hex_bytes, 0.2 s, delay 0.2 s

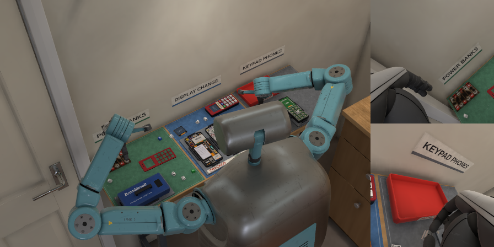R 270 1494 1454, 1 100 1, 34 -2 94, 2, tips 18 34 106, 19 57 109, 6 45 63. L -272 1227 1014, 0 100 0, 53 0 -85, 96, tips 15 12 123, 21 -106 124, 4 -106 125. Base. Camera 1551, -3 74 67, 100 4 0

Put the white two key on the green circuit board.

69C8A58167F77EE9E5FFF800800800800800800800800800800800800800800800000800800800800800800800800800800800800
